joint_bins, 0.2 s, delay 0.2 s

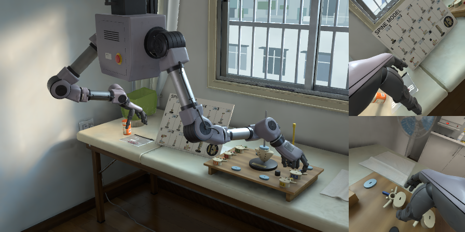R joints -1 24 82 -9 -56 87, 472 -521 111, 29 10 -95, 32 -95 0, 63, tips 15 8 124, 24 86 125, 5 86 125, -11 40 66, -27 37 60. L joints -53 13 133 0 -43 13, 200 305 145, 0 0 -100, -100 0 0, 96, tips 15 12 123, 26 -105 124, 5 -106 125, -16 -106 122, -40 -102 103. Torso joints 470. Base. Camera -921 -1519 866, 57 76 -30, 80 -61 -1

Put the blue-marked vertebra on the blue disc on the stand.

137 123 114 118 131 132 168 128 128 128 128 128 128 128 128 128 128 128 128 128 128 128 128 128 128 128 128 128 255 128 128 128 128 128 128 128 128 128 128 128 128 128 128 128 128 128 128 128
